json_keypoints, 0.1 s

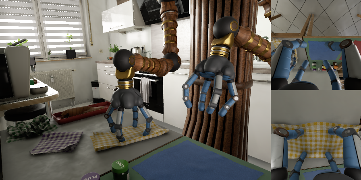R 627 51 779, 0 0 -100, -54 84 0, 116, tips 0 -68 179, 70 -1 179, 0 68 179, -66 0 179. L 455 282 889, 37 -1 -93, -66 71 -26, 90, tips 0 55 179, 55 0 179, 0 -55 179, -55 0 178. Base. Camera 1007 630 1100, -58 -79 -22, -80 60 -5
{"right": {"points": [627.6, 51.0, 899.2, 664.1, -6.4, 779.2, 590.2, 107.9, 779.2], "thumb": [0.0, -67.5, 178.6], "index": [69.7, -0.5, 179.3], "middle": [-0.1, 68.2, 178.8], "ring": [-66.2, -0.1, 178.9]}, "left": {"points": [410.7, 282.6, 1000.5, 418.9, 321.0, 874.4, 491.2, 243.0, 903.5], "thumb": [0.0, 55.0, 178.7], "index": [54.6, 0.0, 178.6], "middle": [-0.1, -54.9, 178.7], "ring": [-54.9, 0.0, 178.5]}, "base": [0.0, 0.0, 0.000]}

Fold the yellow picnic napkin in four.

{"right": {"points": [626.4, 63.3, 896.5, 669.2, 10.1, 776.5, 582.6, 115.5, 776.5], "thumb": [0.0, -67.7, 178.6], "index": [67.5, -1.0, 179.3], "middle": [-0.1, 67.8, 178.8], "ring": [-67.7, 0.6, 179.0]}, "left": {"points": [411.0, 282.8, 1000.4, 419.0, 321.2, 874.2, 491.5, 243.0, 903.4], "thumb": [0.0, 55.2, 178.6], "index": [54.8, 0.0, 178.5], "middle": [-0.1, -55.0, 178.6], "ring": [-55.0, 0.0, 178.4]}, "base": [-0.1, 0.0, 0.000]}
